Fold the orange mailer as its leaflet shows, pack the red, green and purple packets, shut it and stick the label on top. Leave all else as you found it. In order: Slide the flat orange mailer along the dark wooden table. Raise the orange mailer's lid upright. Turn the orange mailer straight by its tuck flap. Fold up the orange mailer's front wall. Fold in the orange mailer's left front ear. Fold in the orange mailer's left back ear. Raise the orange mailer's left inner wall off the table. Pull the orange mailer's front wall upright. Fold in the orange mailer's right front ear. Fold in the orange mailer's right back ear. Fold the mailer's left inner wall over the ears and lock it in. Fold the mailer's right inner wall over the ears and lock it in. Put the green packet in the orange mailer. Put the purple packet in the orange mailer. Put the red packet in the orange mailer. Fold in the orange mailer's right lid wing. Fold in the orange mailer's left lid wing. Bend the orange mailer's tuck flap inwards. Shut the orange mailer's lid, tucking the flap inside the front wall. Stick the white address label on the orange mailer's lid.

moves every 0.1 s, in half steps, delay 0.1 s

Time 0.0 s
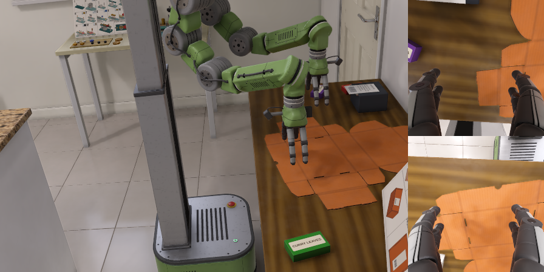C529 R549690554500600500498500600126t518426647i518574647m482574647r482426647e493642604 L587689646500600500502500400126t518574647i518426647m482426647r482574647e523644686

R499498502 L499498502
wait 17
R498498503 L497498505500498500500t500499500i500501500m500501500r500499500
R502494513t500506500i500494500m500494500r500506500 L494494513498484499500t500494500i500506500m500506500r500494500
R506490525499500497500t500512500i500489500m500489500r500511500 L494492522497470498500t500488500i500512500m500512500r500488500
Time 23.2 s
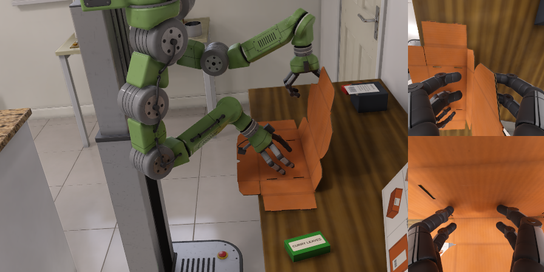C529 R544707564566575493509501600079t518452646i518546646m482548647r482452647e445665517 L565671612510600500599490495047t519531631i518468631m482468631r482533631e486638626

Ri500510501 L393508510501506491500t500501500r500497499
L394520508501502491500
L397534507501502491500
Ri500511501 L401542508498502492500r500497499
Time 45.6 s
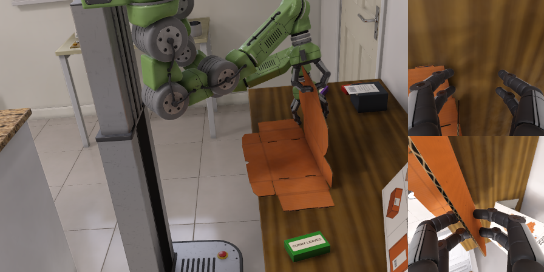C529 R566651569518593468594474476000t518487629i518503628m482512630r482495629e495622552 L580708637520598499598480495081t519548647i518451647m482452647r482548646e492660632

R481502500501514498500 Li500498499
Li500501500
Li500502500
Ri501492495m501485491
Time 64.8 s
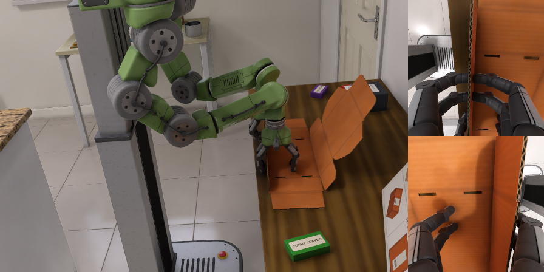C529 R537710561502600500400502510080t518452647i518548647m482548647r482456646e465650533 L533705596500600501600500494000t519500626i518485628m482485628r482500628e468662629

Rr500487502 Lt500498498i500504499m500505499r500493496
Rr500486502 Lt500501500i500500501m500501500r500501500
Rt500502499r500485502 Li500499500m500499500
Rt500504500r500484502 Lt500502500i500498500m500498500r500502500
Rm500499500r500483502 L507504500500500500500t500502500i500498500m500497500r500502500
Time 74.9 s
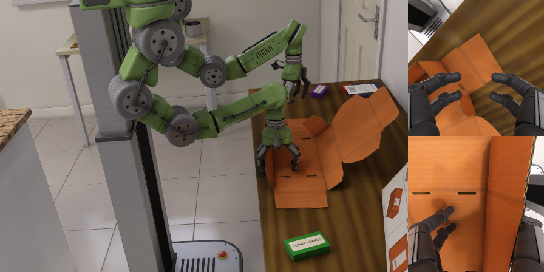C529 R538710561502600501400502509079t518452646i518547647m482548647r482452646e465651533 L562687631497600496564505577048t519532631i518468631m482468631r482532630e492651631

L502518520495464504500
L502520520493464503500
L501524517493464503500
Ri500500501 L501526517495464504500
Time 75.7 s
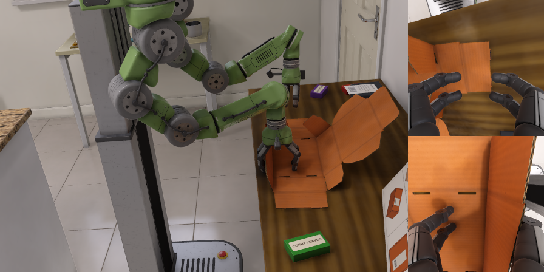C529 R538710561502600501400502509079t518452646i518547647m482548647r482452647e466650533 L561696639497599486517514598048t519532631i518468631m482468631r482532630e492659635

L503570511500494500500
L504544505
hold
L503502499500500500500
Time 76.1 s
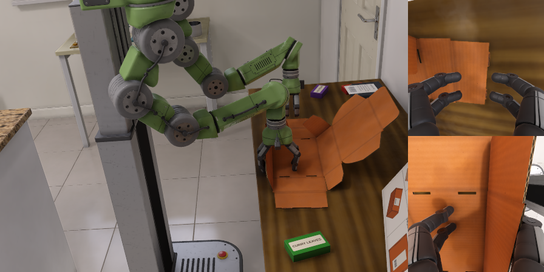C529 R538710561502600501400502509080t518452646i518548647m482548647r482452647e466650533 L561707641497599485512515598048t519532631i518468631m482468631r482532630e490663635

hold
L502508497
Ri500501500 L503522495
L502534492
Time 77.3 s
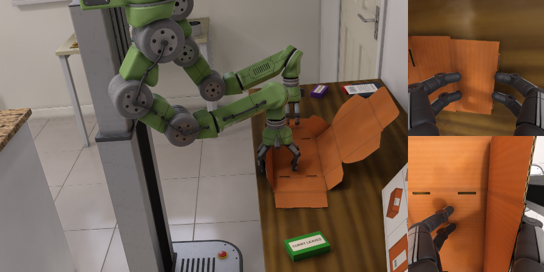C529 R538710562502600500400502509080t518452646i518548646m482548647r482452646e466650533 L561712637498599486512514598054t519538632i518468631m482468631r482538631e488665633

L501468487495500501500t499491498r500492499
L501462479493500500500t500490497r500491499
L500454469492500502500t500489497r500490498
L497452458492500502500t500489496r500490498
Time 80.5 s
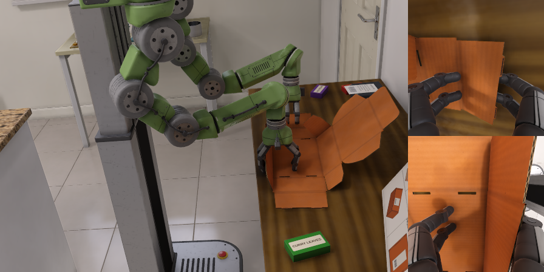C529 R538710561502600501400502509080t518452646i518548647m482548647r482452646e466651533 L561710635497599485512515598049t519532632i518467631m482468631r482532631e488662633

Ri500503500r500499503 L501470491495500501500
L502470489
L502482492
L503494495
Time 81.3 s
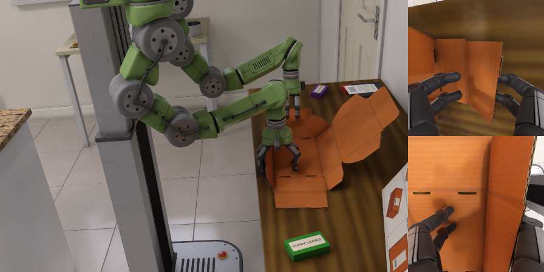C529 R538710561503600501400503509080t518452646i518548646m482548647r482452646e465651533 L560703632497598482512519598049t519532632i518467631m482468631r482533631e489661633

L499468464
L498474461499500502500
L501484472
hold
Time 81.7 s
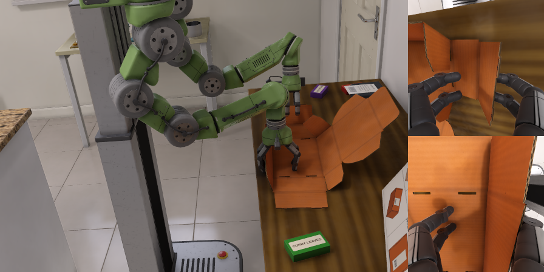C529 R538710561503600501400503509080t518452646i518548646m482548647r482452647e465651533 L560697626497598481512520597049t519533632i518467631m482468631r482533631e489659632

Lt500499499
Ri500502501 Lr500499500
L502502497
Re513506506 L503500488e497492498
L505498480r500498500e500492496
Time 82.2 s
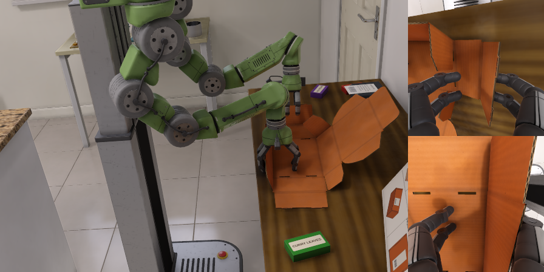C529 R538710561503600501400503509080t518452646i518548647m482548647r482452647e465651533 L560697626497598480512520597049t519533631i518467631m482468631r482533631e489659632

Rr500499502 L504498482e500494496
hold
Rr500499502 Lt499499500
hold
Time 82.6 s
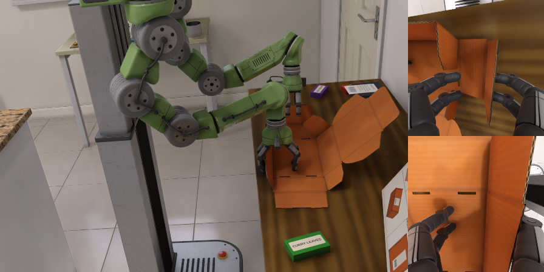C529 R538710561502600501400502509080t518452646i518548647m482548647r482451646e466651533 L560697623497598480512520597049t519533631i518467631m482468631r482533631e489658631

L505502503
Ri500503500 L508500526503500499500
L511500551504500500500t500499501
L511510566504500500500
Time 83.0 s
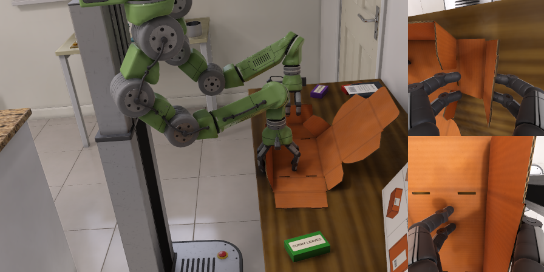C529 R538710561502600501400502509080t518452646i518548647m482548647r482451646e466651533 L560697627497598481512519598049t518532631i518467631m482468631r482532631e490657632

Ri500504501 L510526567504500500500
L509550547t501500500
L505566519r500501500
L501564487
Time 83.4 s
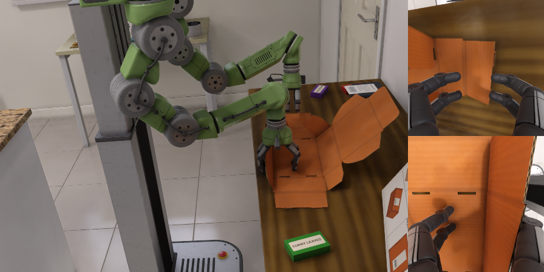C529 R538710561502600501400502509080t518452646i518548647m482548646r482452646e466651533 L562703638497598483512517598048t518532632i518467631m482468631r482532631e490659634

L498548461
Rr500500503 L496528441
L491518427t500494499r500494500
L489506425t500488498r500488499
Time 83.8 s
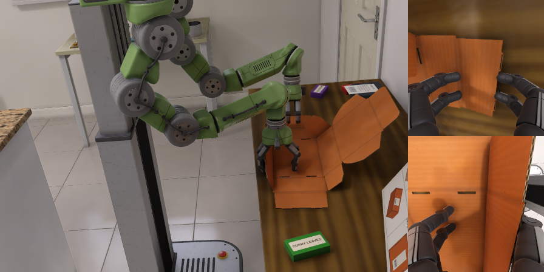C529 R538710561502600500401502510080t518452646i518548647m482548646r482450646e466651533 L561711633498599485511515598059t519543633i518467631m482468631r482543632e488662632

L490492435t500485497r500484498
Rr500505503 L494472449t500483496r500482497
Rr500508503 L496454457495500501500t499483497r500481497
Rr500511503 L494450456492500502500t500490500i500503499m500503499r500488499
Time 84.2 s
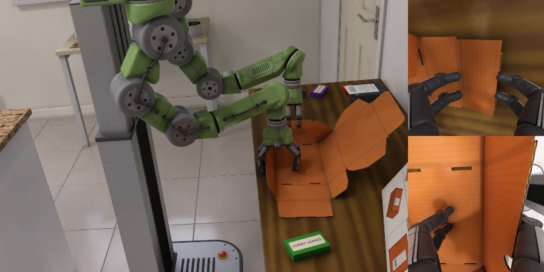C529 R538710561502600500401502511080t518452646i518548647m482548646r482444646e466651533 L561707624498599485512515598054t519537632i518467631m482468631r482539632e487661631

Rr500513503 L495452455i500507498m500506498r500490500
Rr500515502 L499454460495500501500i500507498m500507498r500496500
Rr500517502 L497456458495500501500t500498498i500507498m500507499r500495498
Rr500518502 L496464453493500503500i500503499m500504500r500496497
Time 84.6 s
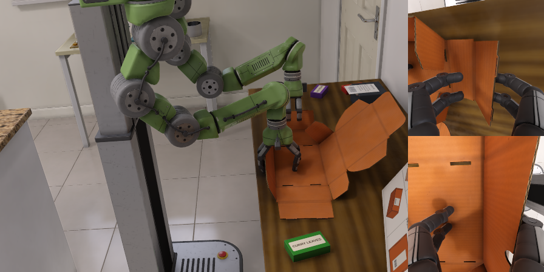C529 R538710561502600501401502510081t518452646i518549646m482548646r482444646e466651533 L559697615497598481511520597040t519529632i518473630m482473629r482529632e488659629

Ri500502501r500519502 L496470449495502501500t500496498i500504500m500504500r500495498
Rr500520502 L495476443495502501500t500498499i500501500m500501500r500497499
Ri500501501m500499500r500522502 L496482446t500499500i500500501m500500501r500498500
Rr500523502 L496492465r500499500
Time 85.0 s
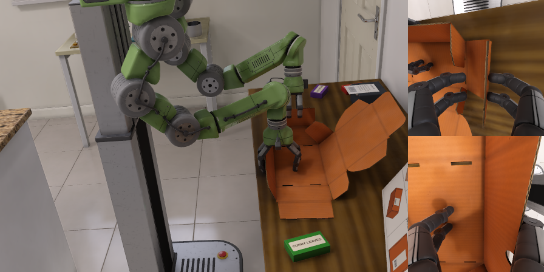C529 R539710561502600500401502510082t518452646i518550646m482549646r482445646e466651533 L558691607497597478512523597033t519526630i518477629m482477629r482526629e489657628

Ri500500501r500524501 L499498486t500501501m500499501
Rr500526501 Li500499500
Ri500499501r500527501 Lt500501500m500499500r500500501
Rr500528500 L502506501
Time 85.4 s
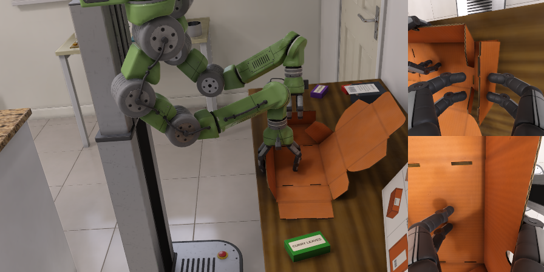C529 R539710561502600500401502510082t518452646i518550646m482548646r482445646e466651533 L558690602496597477512523597035t519527631i518476630m482476630r482527630e489657627

Ri500498501r500529500 L503528514500498500500t500504500i500494501m500493501r500504501
Ri500497501r500530500 L506548525500496500500t500505501i500492502m500492502r500507502e490516508
Rr500531499 L506542518497496501500t500505501i500493501m500493501r500507502e490510508
Ri500496501r500532499 L503516499493498500500
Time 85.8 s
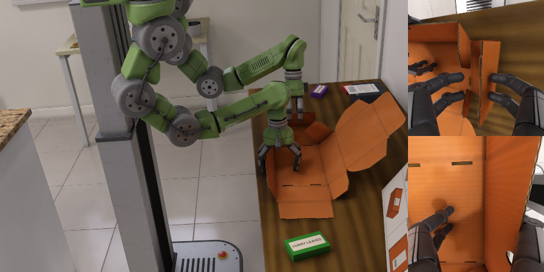C529 R539710561502600500401502510083t518452646i518551646m482548646r482446646e466651533 L558695605497597477511523597043t519530631i518471631m482471631r482531631e488659627

Ri500495501r500533499 L499490478487498502500r500501500
Rr500534499 L500476462485500502500r500498499
Ri500494502r500535499 L499472455480500502500
Ri500493501r500536498 L502474454477500503500
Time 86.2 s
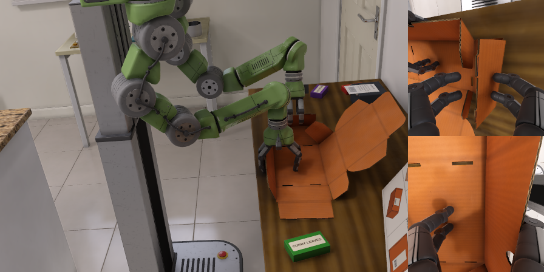C529 R539710561502600500401502510083t518452646i518551646m482549646r482447646e466651533 L558693600496595469509532594050t519534631i518468631m482468631r482534631e489659628

L503480453477500503500t500498500r500497500
Ri500492501r500537498 L503486453479500504500
Rr500537497 L501494468486500501500
Ri500491501 L501498487493500500500
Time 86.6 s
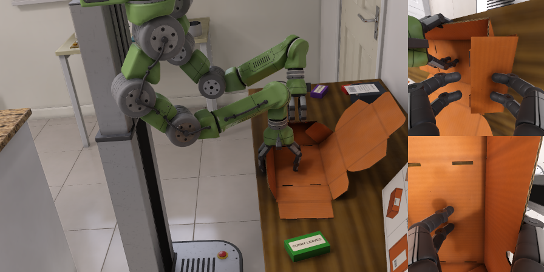C529 R539710561502600500400502510083t518452646i518551646m482548646r482448646e466651533 L559689591494589455508545589048t519532631i518468631m482468631r482532631e490660627

Ri500490501r500537497
Ri500490501r500533498 Lt500501500
Ri500490501 Lr500500501
Rt500500501i500489501r500523500 L501488498503500499500
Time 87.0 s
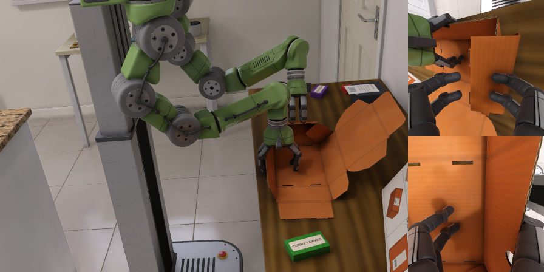C529 R539710561502600500400502509083t519452646i518550646m482548646r482462645e466651533 L559689590495589454508546588048t519532631i518468631m482468631r482531631e490660627

Rr500520500 L501460494510500499500
Rr500518501 L500438496516498500500r500501501
Rr500516501 L501438503519490500500
Rr500514502 L501452510519482500500
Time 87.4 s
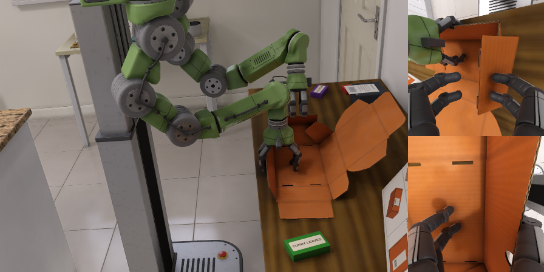C529 R539710561502600501400502510079t519452647i518547647m482548646r482462646e466651533 L559680590496592461507539592049t519533631i518468631m482468631r482532632e493654626

Rr500512502 L500470516518474502500
Rr500510503 L497482520516468500500
Rr500509503e506508501 L497492524516466500500e478484501
Ri500494500r500507503 L497496520513472501500
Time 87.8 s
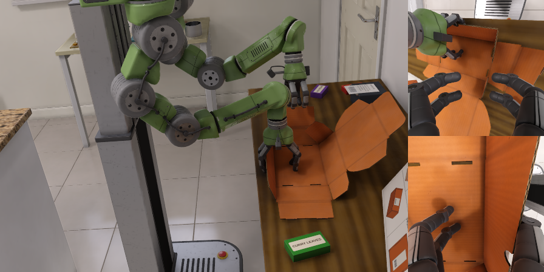C529 R539710561502600501400502510078t519452647i518546647m482548646r482461646e466651533 L558674594502596472489528595049t519533631i518468631m482468631r482533632e489649625

Ri500495500r500505503 L498500511506484501500
Ri500496500r500504503
Ri500498500r500502503
Rr500500503
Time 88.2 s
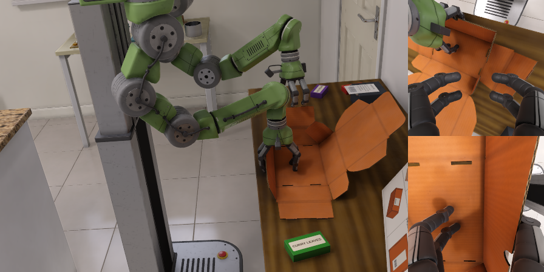C529 R538710561502600501400502510076t519452647i518544647m482548646r482460646e466651533 L557674596504597477479524595049t519533631i518468631m482468631r482533632e488648625

R486526496t500505498m500495498r500503494 L503502499502496501500t500503505i500495507m500495507r500505506
R486502496i500499500r500502494 L500502500505488503500t500507512i500489515m500489515r500511514
R490486494t500506497i500501500m500494496r500503493 L497500501507480504500t500515514i500486514m500486514r500514513
R494480487499500506500t500509495i500502500m500494493r500502493 L493500500509476505500t500512510i500490508m500490508r500510508
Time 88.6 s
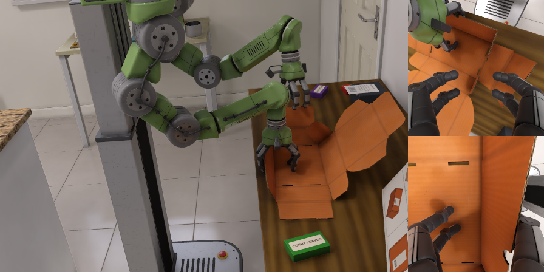C529 R537709561498600500400498509071t519456645i518543647m482542644r482463641e466650533 L558674597504598480471521594068t519541642i518456644m482457644r482544644e488648625

R492486474500500500500t500506493m500495493r500503493 L490500501510476504500
R488494455499502497500t500505493m500496493r500504493 L489500503510476504500r500501501
R484500446499502497500t500503495m500496493r500504495 L489500503509476505500
R484500453499500497500t500503496m500495493r500505496 L490502501509476505500
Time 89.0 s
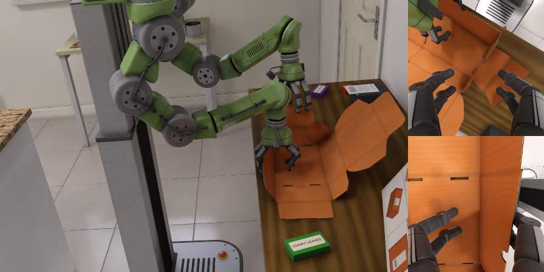C529 R535707553499600500401499510065t518464637i518544647m482535635r482467632e462650531 L556674597504599487455514588080t519548647i518452646m482452646r482548646e487646624

R482498463m500495495r500505498 L493504500509476505500
R482496472498500499500t500502498m500495498 L495504501508476502500
R480496476t500502497m500496499r500505500 L492502502508476502500
R481494481t500502496m500495500r500505500 L492502502509476505500
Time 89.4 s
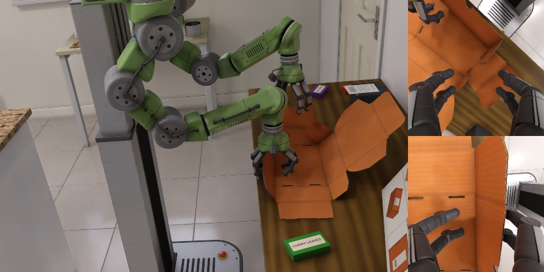C529 R532707546500600500400500510062t518466633i518544647m482529631r482472630e456649530 L555675597503600493440507580080t519548647i518452646m482452646r482548646e486644624

R484494488t500503497m500495500r500505500 L492502502509476505500
R487496494m500495500r500505500 L493504500507476504500
R492498498t500502500m500495500r500505500 L491506499507476504500
R495498501t500502500m500495500r500505500 L492506502505476503500
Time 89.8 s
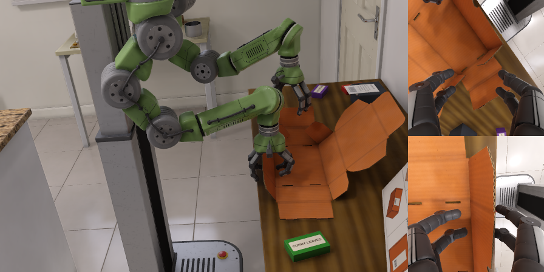C529 R529706545500600499400500510059t518469630i518544647m482524630r482478630e454648530 L554676598500600499427501568080t519548647i518452646m482452646r482548646e486642623

R495498501m500495500r500505500 L492506502503474502500
Rt500502500m500495500r500505500 L492506502502474501500
Rt500503500m500495500r500505500 L492508502502474501500
Rt500507500m500495500r500505500 L493510500502474501500
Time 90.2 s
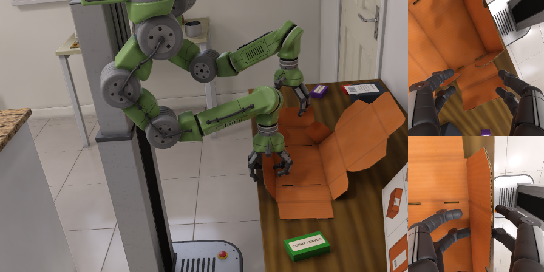C529 R529706545500600499400500510057t518472631i518544647m482518631r482484630e453648530 L552678598498600501415498553080t519548647i518452646m482452646r482548646e486642623

Rt500505500m500495500r500505500 L493512500502474501500
Rt500504500m500495500r500505500 L493514500500476500500
Rt500502500m500495500r500505500 L492516502500476500500
Rt500503500m500495500r500505500 L492516502501474503500
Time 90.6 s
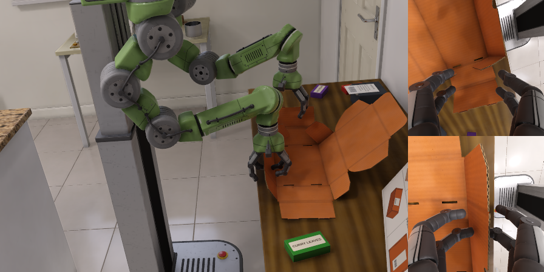C529 R529706545500600499400500510051t518477631i518544647m482513631r482490630e453648530 L551680598498600501407497537080t519548647i518452646m482452646r482548646e485644623

Rt500503500m500495500r500505500 L492516502501474503500
Rt500503500m500499500r500499500 L493518500502474501500
Rt500503500m500500499r500500499 L493520500500474500500
Rt500503500 L493520500500474500500
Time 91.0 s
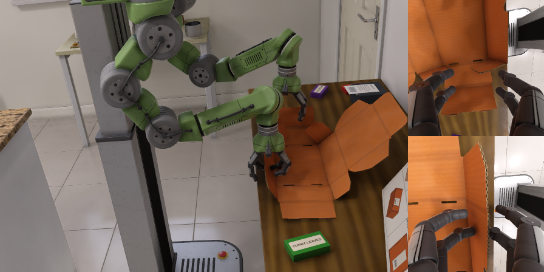C529 R529706545500600499400500510047t518481631i518544647m482512632r482491631e453648530 L550684598496600501402496519080t519548647i518452646m482452646r482548646e484647623

Rt500503500 L493516500500480500500
Rt500503500
Rt500503500 L497500501500496500500
hold
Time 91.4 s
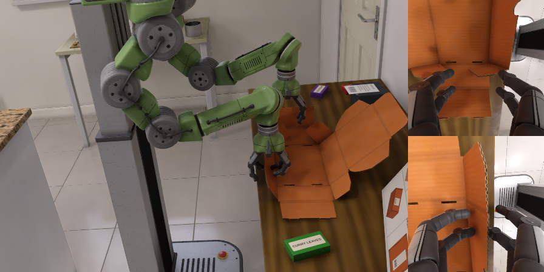C529 R529706545500600499400500510044t518485631i518544647m482512631r482491630e453648530 L549686598496600501401496510080t519548647i518452646m482452646r482548646e484649623

Rt500502500
Rt500502500 L497500501
R497498501
hold
R496498500t500501500
Rt500501500
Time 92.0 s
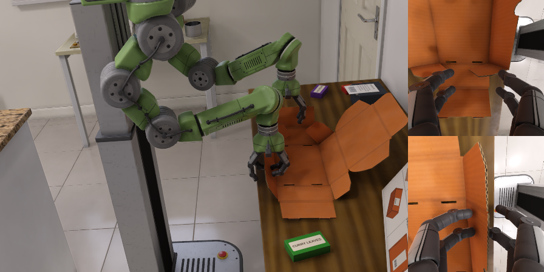C529 R529706545500600499400500510041t518487631i518544647m482512631r482491630e453648530 L549686598496600501401496510080t519548647i518452646m482452646r482548646e484649623

R497498501t500501500
Rt500498499i500495500m500497498r500503499
Rt500501497i500485498m500491495r500508495
Rt500505495i500476496m500486492r500513492
Rt500506496i500478496m500486492r500514492
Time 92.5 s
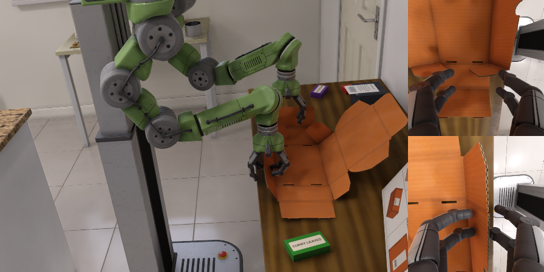C529 R529706545500600499400500510032t518488629i518535646m482511630r482492630e453648530 L549686598496600501401496510080t519548647i518452646m482452646r482548646e484649623

Ri500487498r500513492
Rt500501500i500495499
Ri500499500
hold
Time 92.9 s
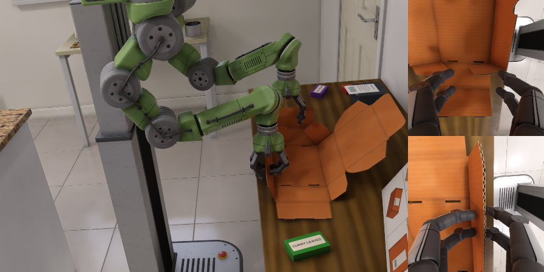C529 R529705545500600499400500510010t518493626i518519643m482509629r482492630e453648530 L549686598496600501401496510080t519548647i518452646m482452646r482548646e484649623

hold
Rt500501499i500499500m500487492r500514491 L490500501
Ri500498500 L484500500
Ri500497499 L484500500500498500500
L490500501
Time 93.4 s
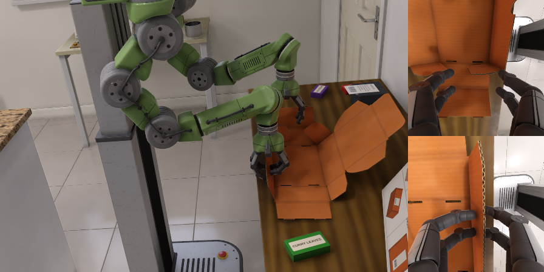C529 R529706545500600499400500510009t518493626i518517643m482509629r482492630e453648530 L547687598496600501401496509080t519548647i518452646m482452646r482548646e482649624

Rm500487492
hold
hold
R498498503500498500500 L488498500
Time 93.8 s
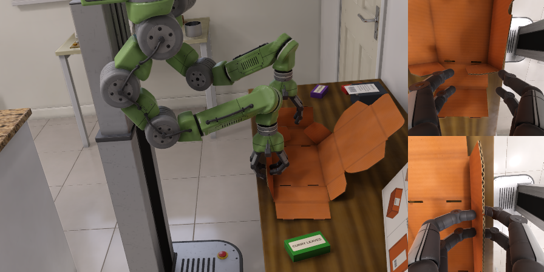C529 R529706545500600499400500510007t518493626i518516642m482509629r482492630e453648530 L547687598496600501400496509080t519548647i518452646m482452646r482548646e482649624

R498498508502496501500 L472498499499498497500
R498498515t500501500r500514491 L465498500499496497500
R500498523502498501500 L471500501e474498508
R501500529500496500500 L479502499e481494507
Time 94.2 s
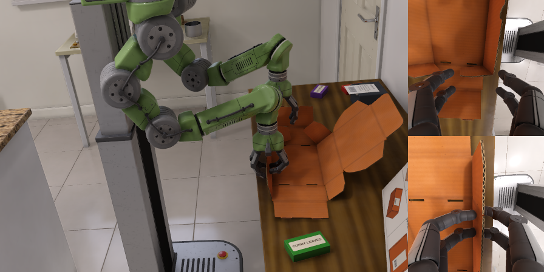C529 R529705547500600500400500508006t518494625i518516642m482508628r482493630e454648530 L542687598497600501400497507080t519548647i518452646m482452646r482548646e476650626

R502500534e507500500 L482504498499498502500e484494507
R502502539500496500500i500500501e515508502 L481504500e484498507
R504498543 L483502501500498500500e484498507
R502498532 L486500501e488500504
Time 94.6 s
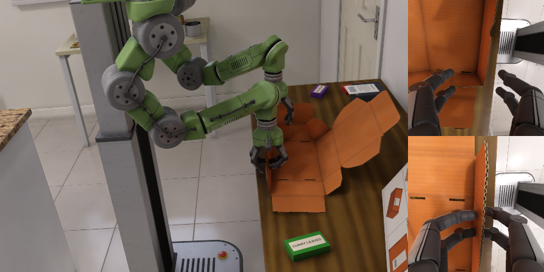C529 R529706554500600500400500506006t518494625i518516642m482508628r482493630e456649530 L539687598496600500400496506080t519548647i518452646m482452646r482548646e474649627

R500498516 Le493498503
hold
hold
R498500499500500500500
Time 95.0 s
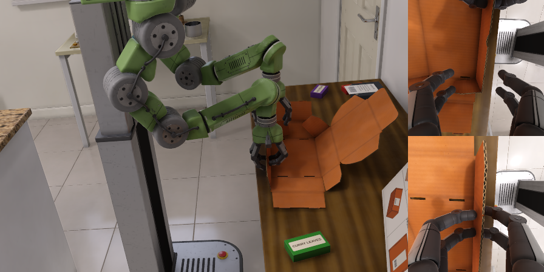C529 R530705557500600500400501506006t518494625i518516643m482508628r482493630e458649530 L537687598497600500400497506080t519548647i518452646m482452646r482548646e472649627

hold
hold
R497500501500498500500
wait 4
L494498499
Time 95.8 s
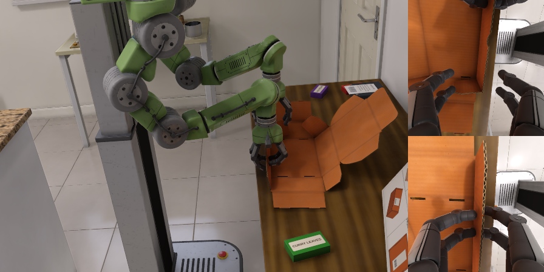C529 R530705557501600500400501505006t518494625i518516643m482508628r482493630e457649530 L537687598497600500400497506080t519548647i518452646m482452646r482548646e473648627

L493498500
hold
hold
R500500500
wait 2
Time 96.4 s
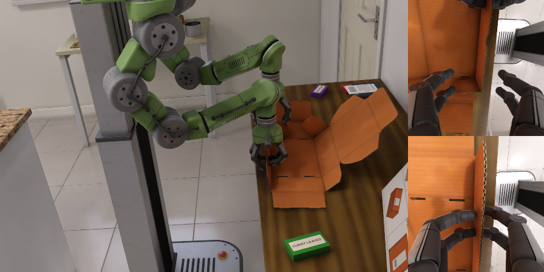C529 R530705557501600500400501505006t518494625i518516643m482508628r482493630e458649530 L537687598497600500400497506080t519548647i518452646m482452646r482548646e472648628

Re503512502 L500502500
L505518496500506500500
L509540494500510500500
L508556495500510500500e500528500
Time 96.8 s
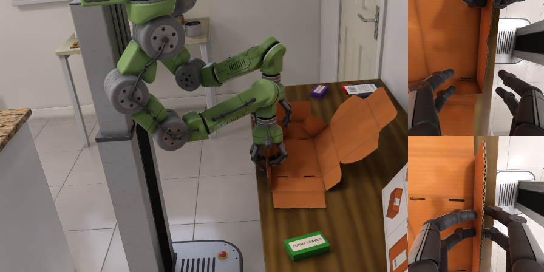C529 R530705557501600500400501505006t518494625i518516643m482508628r482493630e458651530 L538691597496600501400496509080t519548647i518452646m482452646r482548646e473651627

L505566499e495526501
Re502494501 L505564499
R497498501 L510554499
L512544500
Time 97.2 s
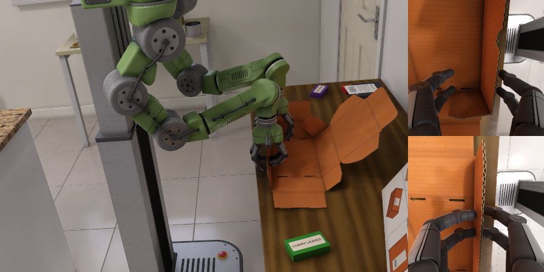C529 R530705557501600500400501505006t518494625i518516643m482508628r482493630e458650530 L540704597496600501401496511080t519548647i518452646m482452646r482548646e473656627

L512538500
L510532499
L507528500
L500530500
